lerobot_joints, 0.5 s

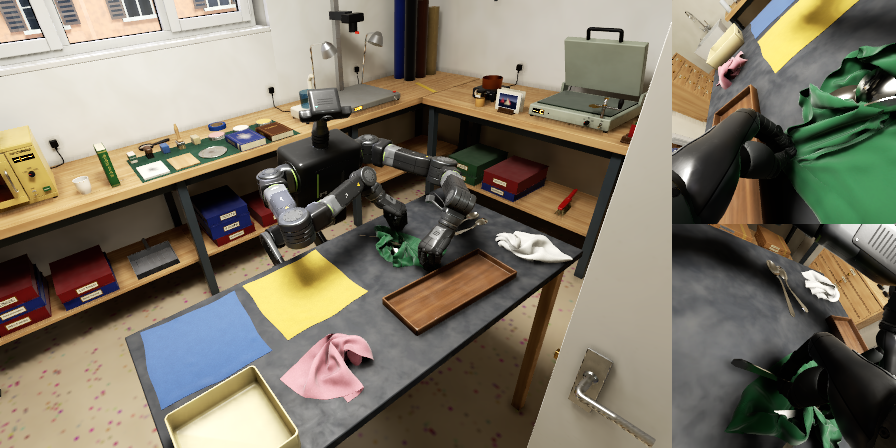R joints 101 19 -82 124 62 -79 63, 386 66 32, 0 -1 -100, 73 68 0, 0, tips 10 43 123, 17 52 124, 6 54 125, -10 43 56, -22 42 51. L joints 95 19 -75 63 107 -74 -49, 593 15 14, 0 -1 -100, 0 100 -1, 0, tips 16 -50 122, 25 -51 124, 6 -49 124, -10 -43 56, -22 -42 51. Torso joints 176. Base. Camera 1252 -754 823, -70 46 -54, 59 80 -8
{"right_j1.pos": 101.0, "right_j2.pos": 19.0, "right_j3.pos": -82.5, "right_j4.pos": 123.5, "right_j5.pos": 62.4, "right_j6.pos": -78.8, "right_j7.pos": 63.2, "right_grip.pos": 0, "right_thumb_x.pos": 10.4, "right_thumb_y.pos": 42.7, "right_thumb_z.pos": 122.6, "right_index_x.pos": 17.2, "right_index_y.pos": 51.8, "right_index_z.pos": 124.0, "right_middle_x.pos": 6.3, "right_middle_y.pos": 54.0, "right_middle_z.pos": 124.5, "right_ring_x.pos": -9.8, "right_ring_y.pos": 43.3, "right_ring_z.pos": 55.7, "right_little_x.pos": -22.1, "right_little_y.pos": 42.1, "right_little_z.pos": 51.1, "left_j1.pos": 94.9, "left_j2.pos": 18.8, "left_j3.pos": -75.3, "left_j4.pos": 63.3, "left_j5.pos": 107.3, "left_j6.pos": -73.9, "left_j7.pos": -48.9, "left_grip.pos": 0, "left_thumb_x.pos": 16.0, "left_thumb_y.pos": -49.6, "left_thumb_z.pos": 121.9, "left_index_x.pos": 24.6, "left_index_y.pos": -50.7, "left_index_z.pos": 124.3, "left_middle_x.pos": 6.5, "left_middle_y.pos": -48.8, "left_middle_z.pos": 123.9, "left_ring_x.pos": -10.2, "left_ring_y.pos": -43.4, "left_ring_z.pos": 55.9, "left_little_x.pos": -21.8, "left_little_y.pos": -42.0, "left_little_z.pos": 51.1, "t1.pos": 176.1, "forward.pos": 0.0, "left.pos": 0.0, "turn_left.pos": 0.0}

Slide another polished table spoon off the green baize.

{"right_j1.pos": 101.2, "right_j2.pos": 18.2, "right_j3.pos": -82.2, "right_j4.pos": 124.1, "right_j5.pos": 62.5, "right_j6.pos": -79.4, "right_j7.pos": 64.0, "right_grip.pos": 0, "right_thumb_x.pos": 19.6, "right_thumb_y.pos": 71.7, "right_thumb_z.pos": 107.8, "right_index_x.pos": 19.7, "right_index_y.pos": 38.1, "right_index_z.pos": 118.1, "right_middle_x.pos": 4.3, "right_middle_y.pos": 34.9, "right_middle_z.pos": 112.2, "right_ring_x.pos": -9.9, "right_ring_y.pos": 43.5, "right_ring_z.pos": 55.5, "right_little_x.pos": -21.5, "right_little_y.pos": 41.3, "right_little_z.pos": 50.7, "left_j1.pos": 94.4, "left_j2.pos": 18.8, "left_j3.pos": -75.7, "left_j4.pos": 63.3, "left_j5.pos": 106.8, "left_j6.pos": -73.5, "left_j7.pos": -49.1, "left_grip.pos": 0, "left_thumb_x.pos": 19.7, "left_thumb_y.pos": -75.3, "left_thumb_z.pos": 106.8, "left_index_x.pos": 19.9, "left_index_y.pos": -37.4, "left_index_z.pos": 117.9, "left_middle_x.pos": 4.2, "left_middle_y.pos": -35.6, "left_middle_z.pos": 115.7, "left_ring_x.pos": -10.6, "left_ring_y.pos": -42.9, "left_ring_z.pos": 56.4, "left_little_x.pos": -21.4, "left_little_y.pos": -41.9, "left_little_z.pos": 51.4, "t1.pos": 175.7, "forward.pos": -0.1, "left.pos": 0.0, "turn_left.pos": 0.0}
